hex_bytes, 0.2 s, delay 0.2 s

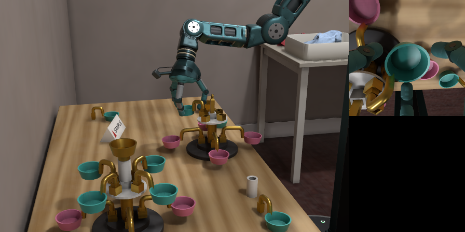R 30 471 1397, 3 100 6, 36 -7 93, 69, tips 0 -43 152, 38 22 152, -37 21 152. Base. Camera 598, -1 34 94, 100 2 0

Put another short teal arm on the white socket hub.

80381C716800800800844800800800800800800800800800800800800
